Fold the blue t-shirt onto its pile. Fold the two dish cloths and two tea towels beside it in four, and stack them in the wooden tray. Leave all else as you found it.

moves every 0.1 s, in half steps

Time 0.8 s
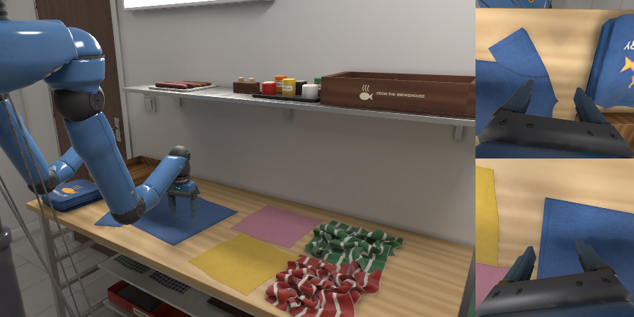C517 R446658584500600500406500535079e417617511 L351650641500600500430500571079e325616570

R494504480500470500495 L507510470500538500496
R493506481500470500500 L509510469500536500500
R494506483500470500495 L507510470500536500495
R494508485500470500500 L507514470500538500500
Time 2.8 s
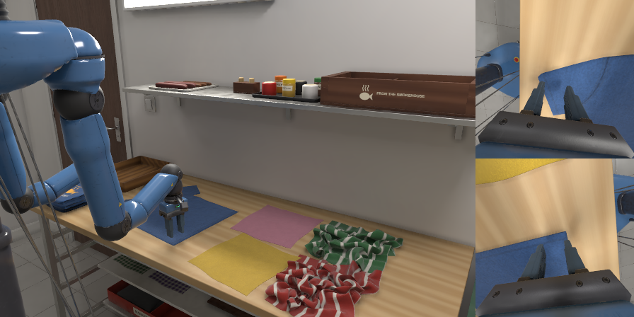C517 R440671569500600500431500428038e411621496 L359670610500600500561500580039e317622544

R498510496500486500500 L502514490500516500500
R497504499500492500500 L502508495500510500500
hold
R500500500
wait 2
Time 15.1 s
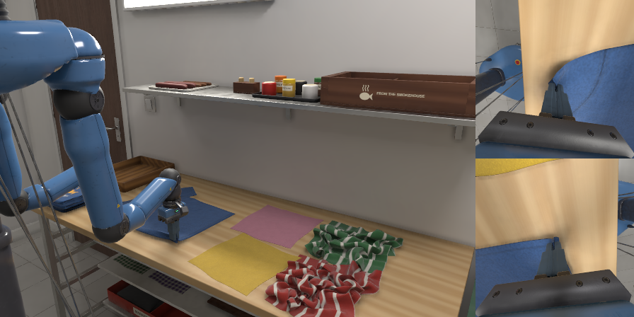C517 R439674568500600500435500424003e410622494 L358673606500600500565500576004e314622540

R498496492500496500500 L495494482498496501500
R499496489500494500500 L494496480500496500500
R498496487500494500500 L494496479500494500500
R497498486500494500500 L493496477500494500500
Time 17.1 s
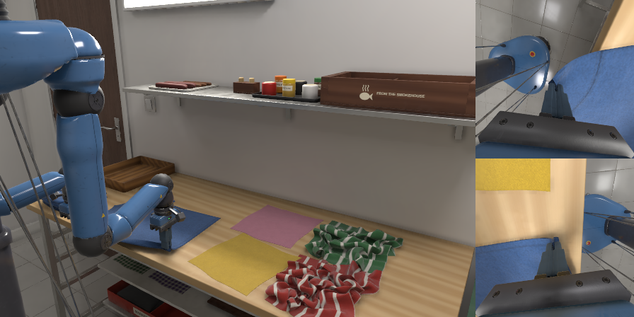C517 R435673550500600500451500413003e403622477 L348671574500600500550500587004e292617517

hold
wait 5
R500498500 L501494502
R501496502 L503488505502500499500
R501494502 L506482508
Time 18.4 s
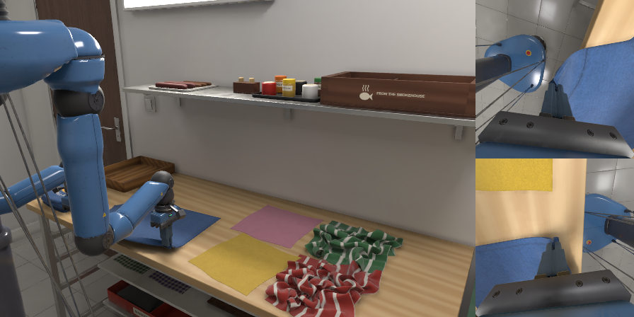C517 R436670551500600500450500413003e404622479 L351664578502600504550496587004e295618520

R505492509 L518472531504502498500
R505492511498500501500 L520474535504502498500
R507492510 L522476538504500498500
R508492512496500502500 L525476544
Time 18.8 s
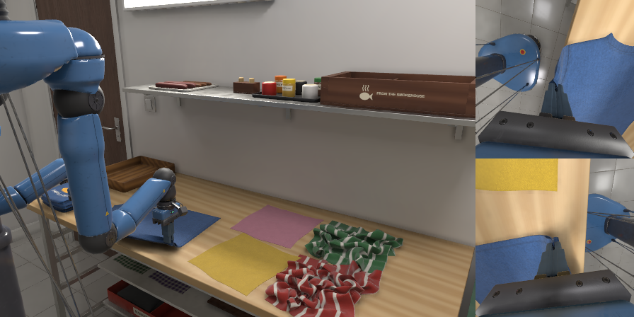C517 R437669553499600499450499414003e405622482 L355659585504600506551493586004e301621525

R508492516496500502500 L529478548502500499500
R509494518495500503500 L531482552504500498500
R511496517495500503500 L529486553
R510498515495500503500 L528494551498500501500
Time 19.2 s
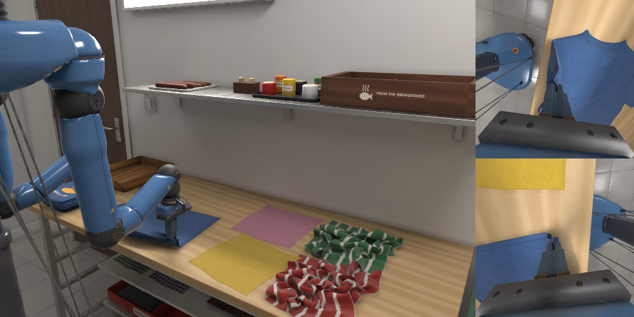C517 R439667557497600495450495414003e408622488 L362654597505600508550491586004e310622535

R507500514495500503500 L529500548495500503500
R507502514495500503500 L530508550491498505500
R509504513493500504500 L528516551490498507500
R509504513494500505500 L526520547488500508500
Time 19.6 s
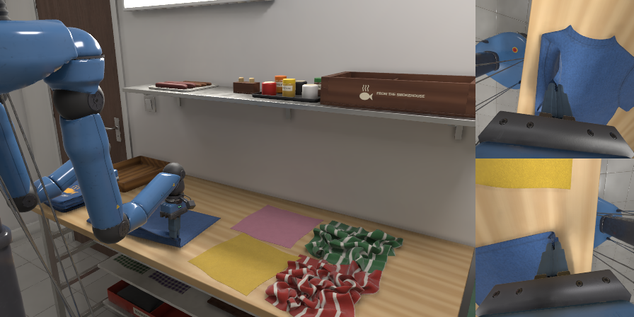C517 R441668560495599491450489414003e411622494 L369656608501600502550498587004e321622548

R506506512494498505500 L526520543488500506500
R506506512493498504500 L525520539488500506500
R505506511493500504500 L520520535488500506500
R505506509495500503500 L518520531486500507500
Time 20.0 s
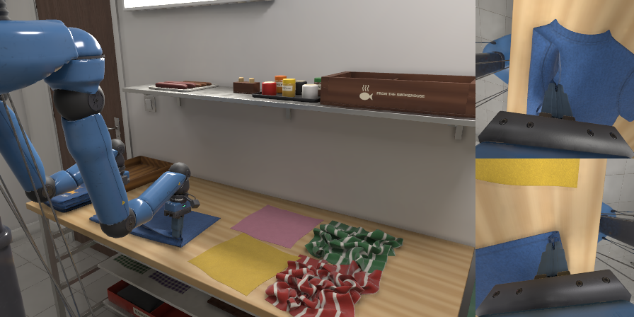C517 R442669563491599486451483415003e413620499 L374661617495599491550510586004e330619560

R506506508495500503500 L517520529487500509500
R505506506493500504500 L516522528487500509500
R504506507493500504500 L515522526486500507500
R504506507495500503500 L515522524486500507500
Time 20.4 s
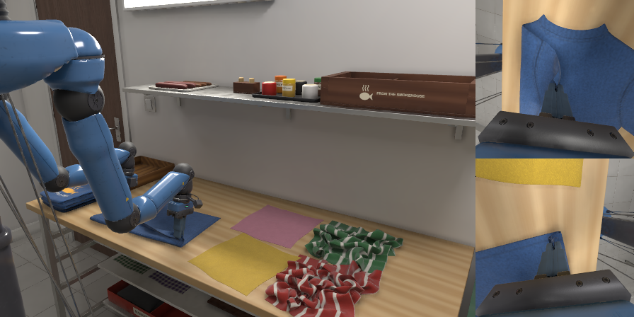C517 R443671564489598481451478416003e416619504 L378666624488597480549523584004e337613571

R503506505495500503500 L511522521487500509500
R503506505495500503500 L508518516488500508500
R502506504496500505500 L505514511489500505500
L504512507493500504500
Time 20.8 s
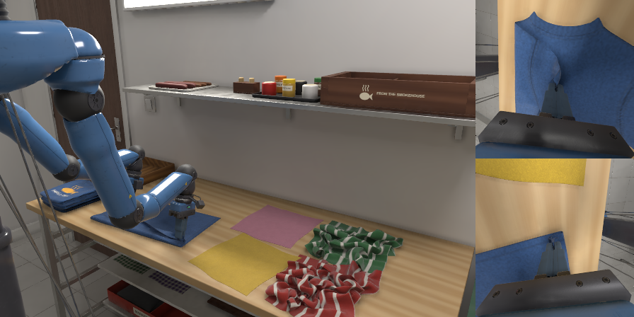C517 R444672566487597477451474417003e417618507 L380670627483594471548533581004e343607580

R502500499498500501500 L502508504495500503500
hold
R500500500 L500500500
hold
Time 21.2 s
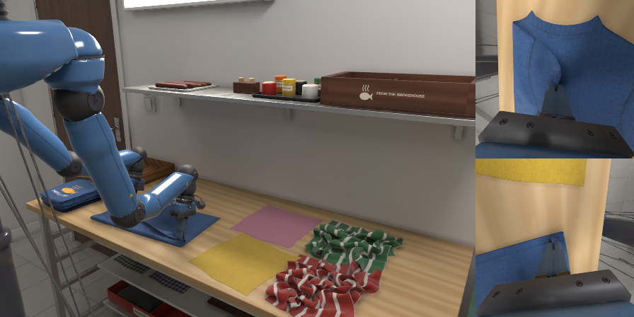C517 R444673566486596476452473417003e418618508 L380672628482593468547537580004e345605582

hold
R499502498500500500508 L500500500500500500508
R498502496500500500510 L499502498500500500510
R498502496500500500505 L499504498498500501505
R498502496500500500504 L499504498500500500504
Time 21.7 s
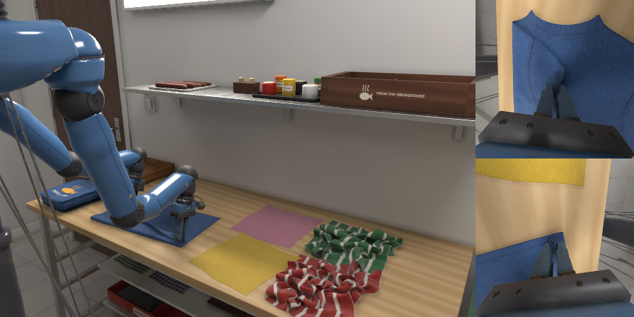C517 R444673565486596476452473417013e417618507 L380672628481593468547537580014e345605582

R498504496 L499504498
R499502498500500500507 L499506498502500499507
R501502502502500499500 L501504502504500498500
R503500505504500498520 L502502504507500496520
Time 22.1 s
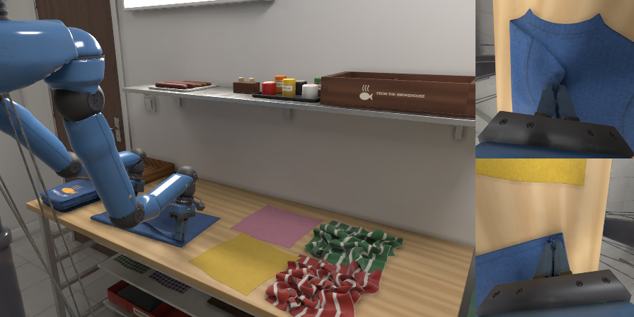C517 R444674565486596477451473417007e417618507 L380673628482594469547535581020e344606582

R503500505 L504500507509500495500
R505500509504500498521 L506500508509500495500
R506500512507500496500 L509500513511500495500
R510500515508500494505 L509502518513500491500
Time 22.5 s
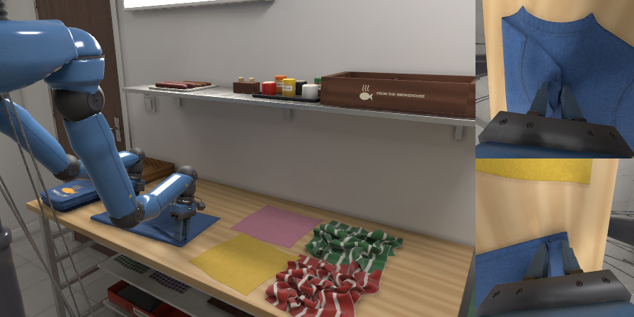C517 R445674567488597480451477416028e417618507 L381674630486596476548528583027e343607580

R513500520508500494500 L513500525517500489500
R514498527511500495500 L517500529520500490503
R516498528511500495500 L519498533518500491500
R520500530511500495503 L519496533517500489505
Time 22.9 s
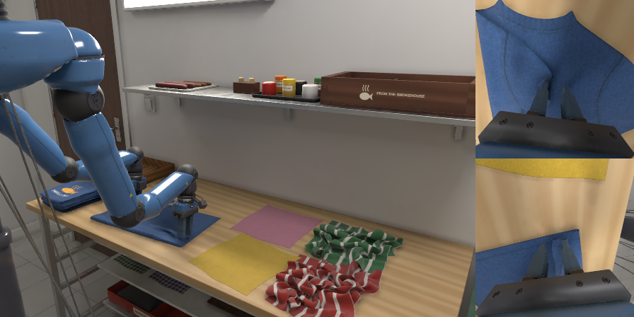C517 R448674573492599487450485415029e418618508 L385674636493599489550513586027e342609578

R519498533511500495500 L519494533515500490500
R519492533510500493503 L517494529512500494503
R520484535508500494500 L517486529511500495500
R520478535509500495500 L516480528508500494500
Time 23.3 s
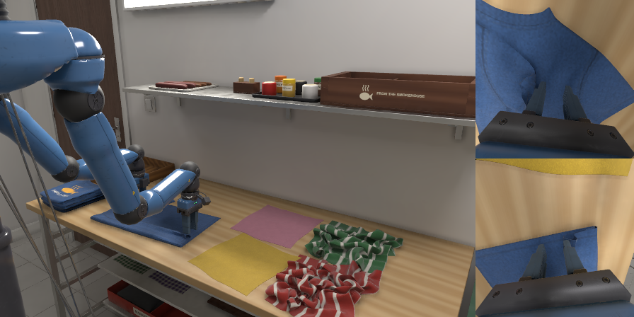C517 R452673579497600494450493414035e420616512 L388672642499600498551502586035e343608579

R519476533509500495500 L515478524506500495500
R517478529507500496503 L513480520505500497503
R512482523 L508484516504500498500
R508488516504500498500 L505488511504500498500
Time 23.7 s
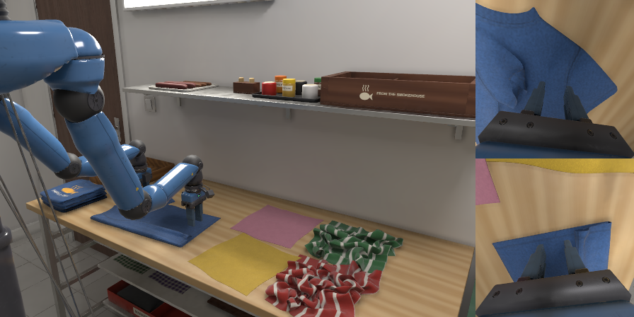C517 R456668586499600499450499414038e422614515 L392668648502600503551496586038e344606581

R504494507 L503494505
hold
R500498500
hold
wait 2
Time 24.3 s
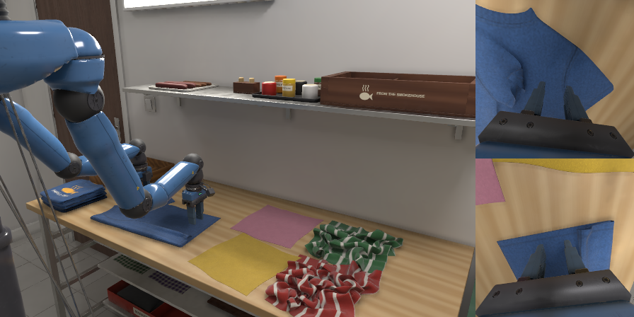C517 R457667588500600500450500414038e422614516 L392667649503600504551495586038e344606581

B504501500
B511503500
B518505500
B523506500
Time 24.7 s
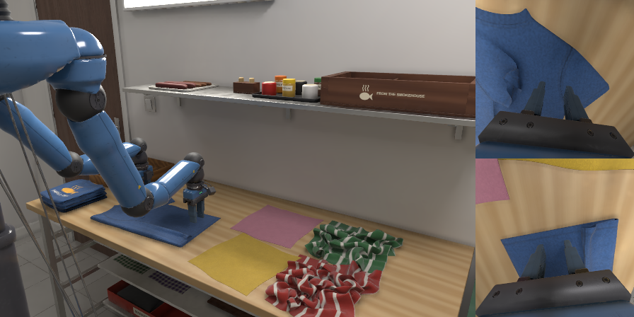C517 R458666591500600501450501414038e423614520 L393666652503600505551494586038e345606585

B527506500
B528506500
B525506500
B520505500
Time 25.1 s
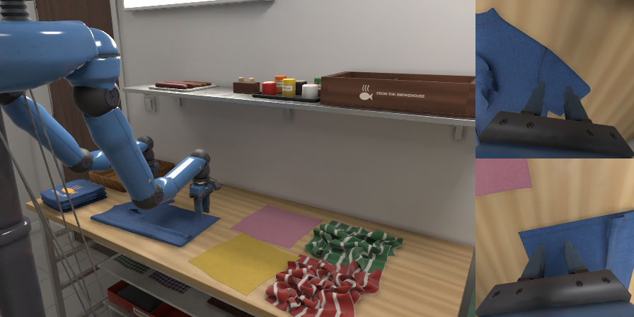C517 R462667603500600500450500414038e427614532 L397667664503600504550495586038e349606597

B514504500
B507502500
hold
hold
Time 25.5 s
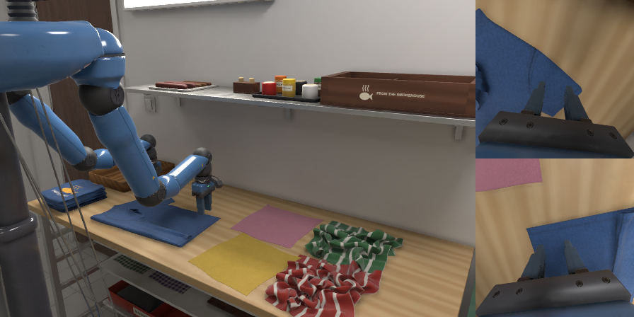C517 R463667608500600500450500414038e428614536 L399667669503600504551495586038e350606601

hold
hold
hold
hold
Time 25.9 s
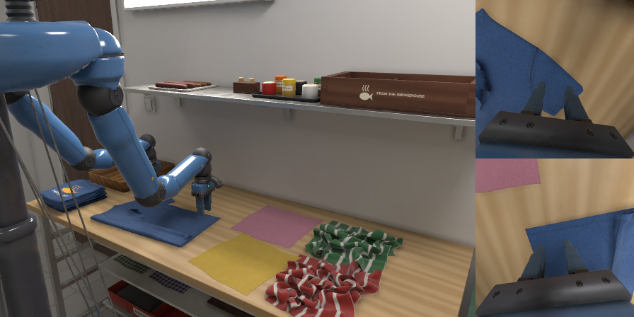C517 R463667607500600500450500414038e428614535 L399667668503600504551495586038e350606601

R500504500 L500506500
R499516498e500516500 L499516498e500516500
R499526498e500530500 L499524498e500530500
R499524498e500528500 L500522500e500528500
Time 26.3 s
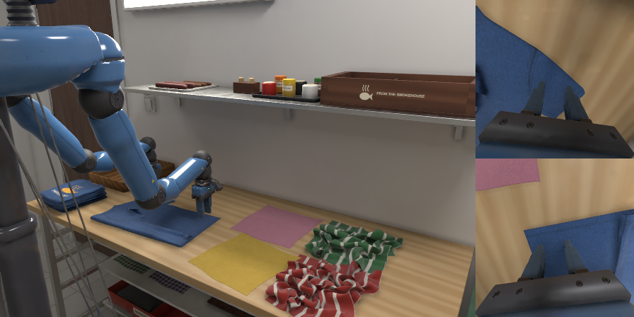C517 R463671607500600500450500414038e428618535 L398671668503600504551495586038e350609601

Re500514500 L501510502e500514500
hold
hold
R500500500
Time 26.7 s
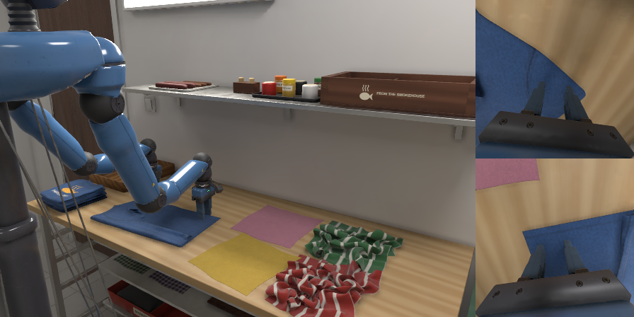C517 R463672607500600500450500414038e428619535 L399672669503600504550495586038e350611601

hold
hold
R506502504 L507502505
R512502510500500500497 L514504511498500501497
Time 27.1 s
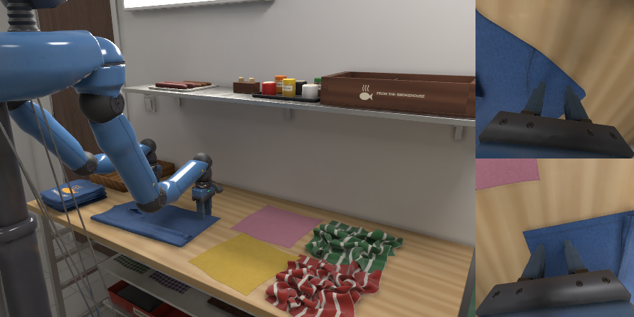C517 R464672608500600500450500414038e429619536 L399672669503600504550495586038e351611601

R518504513 L521504519
R522508516 L525506523496500502500
R524510517 L528510524496500502500
R522512516 L526512520496500502500
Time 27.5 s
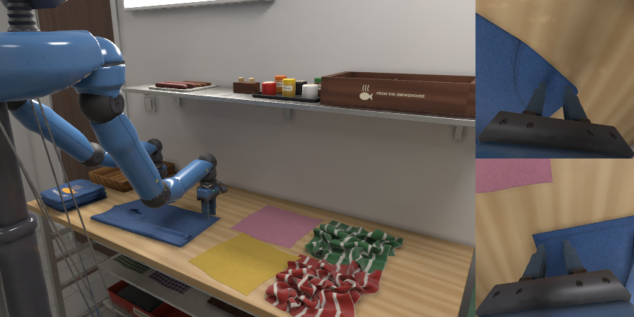C517 R468674611500600500450500414035e432617540 L404674673501600502550498586035e357603609

R514512511 L518512513496500502500
R507512505 L508510507
R504510503 L504508503
R502508499 L503508501
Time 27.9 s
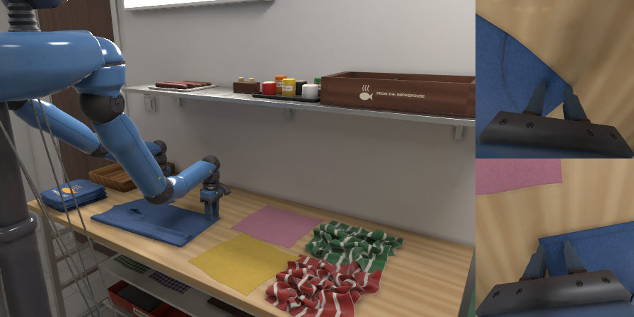C517 R471677613500600500450500414035e433615542 L407677676500600500550500586035e361596614

R500506500 L500506500
R500504500500500500497 L500504500500500500497
R500502500 L500504500
hold
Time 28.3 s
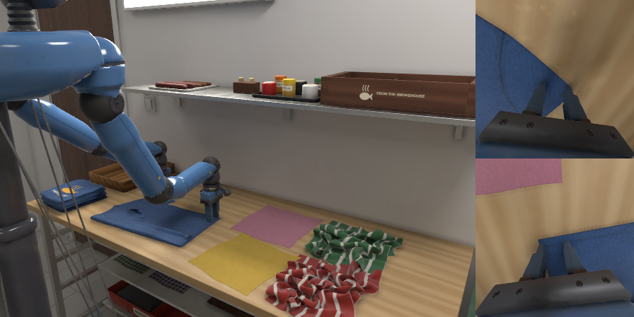C517 R471678613500600500450500414032e433615542 L407677676500600500550500586035e362595614

L500502500500500500496
hold
L500502500500500500503
hold
hold
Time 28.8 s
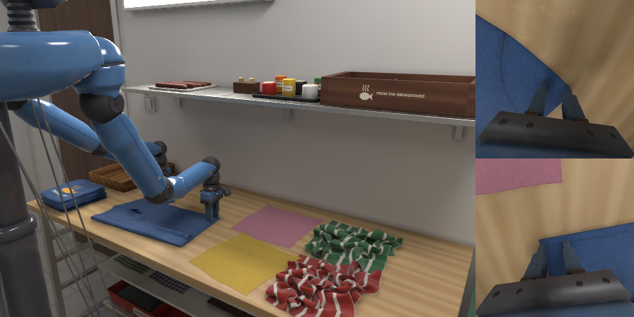C517 R471678613500600500450500414032e433615542 L407677676500600500550500586031e362595614

R500502500500500500495 L500502500500500500497
hold
hold
L499502498500500500493
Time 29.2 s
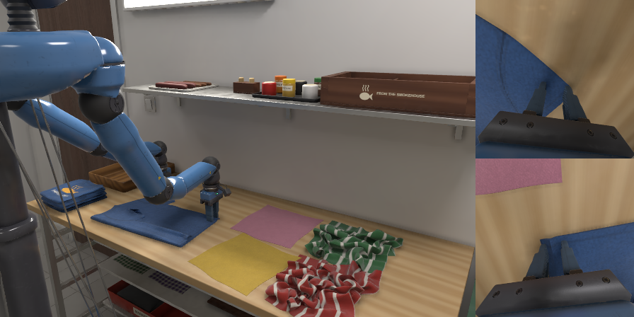C517 R471678613500600500450500414027e433615542 L407677676500600500550500586034e362595614

L499502498500500500504
hold
R500500500500500500494 L500504500500500500494
hold
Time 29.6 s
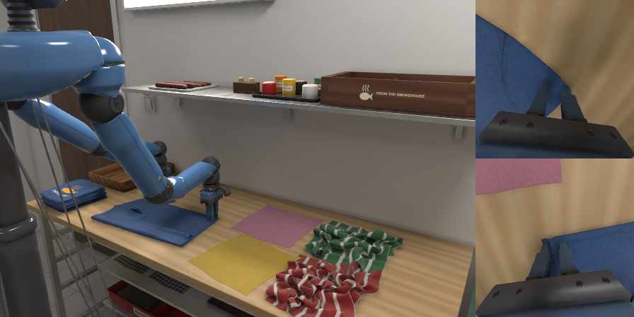C517 R471677613500600500450500414021e433615542 L407677676501600500550500586028e361595614

R501502502
L500502500500500500504
hold
hold
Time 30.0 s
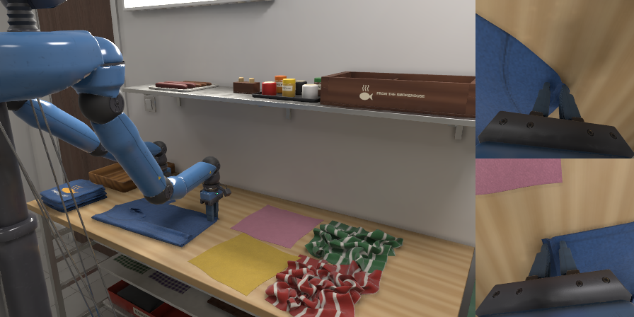C517 R471678613500600500450500414021e433615542 L407677676501600500550499586022e361595614

R500502500500500500495 L500502500498500501495
hold
R500502500500500500495 L500504500500500500494
hold
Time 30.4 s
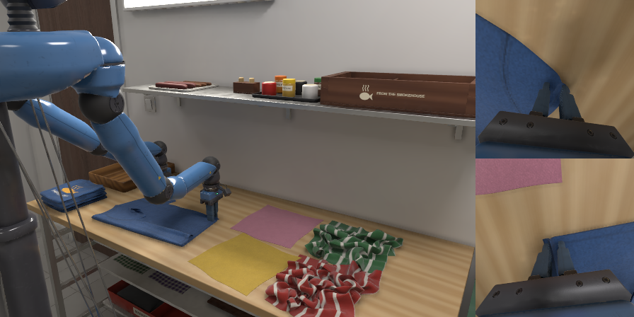C517 R471678613500600500450500414016e433615542 L407677676500600500550500586017e362595615

hold
hold
R501502502500500500494 L500502500500500500494
hold
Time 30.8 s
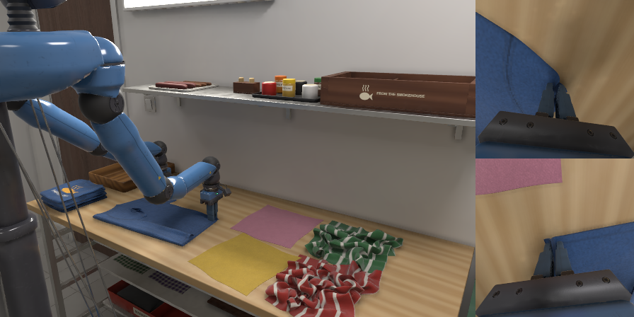C517 R471678613500600500450500414011e433615542 L407677676500600500550500586011e362595615

hold
R500502500500500500497 L500504500500500500497
R500502500500500500497 L500504500500500500497
hold
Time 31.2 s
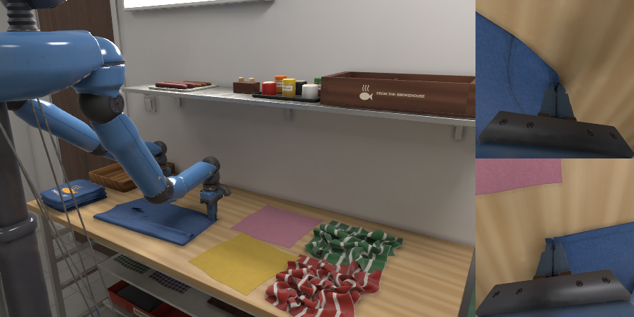C517 R471678613500600500450500414006e433615542 L407677676501600500550500586006e362595615

R500502500500500500495 L499504498500500500495
hold
hold
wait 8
R500500500502500499500 L497498499
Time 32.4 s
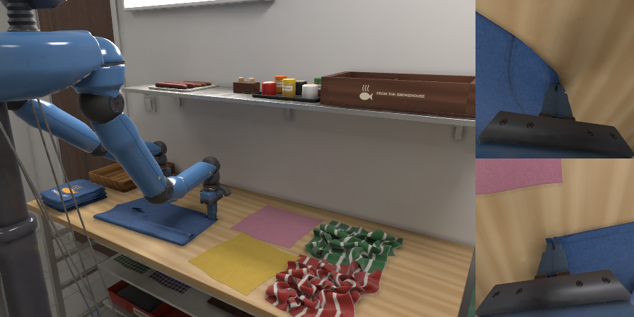C517 R471678613500600500450500414004e433615542 L407677676501600500550500586004e361595614

R500496500 L496492497
R499492498502500499500 L498486496502500499500
R499488498504500498500 L497478495504500498500
R498484496504500498500 L495470489504500498500
